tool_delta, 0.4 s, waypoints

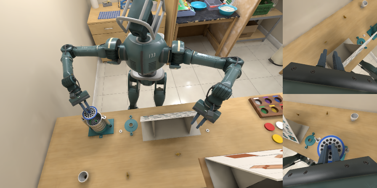R -379 743 388, 38 75 -54, -81 -1 -59, 12. L 240 665 254, -35 87 -34, -70 0 71, 20. Base. Camera 983, -5 83 56, 100 6 0

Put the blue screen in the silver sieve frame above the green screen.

R497501526500500500488 L500500500 B500500500
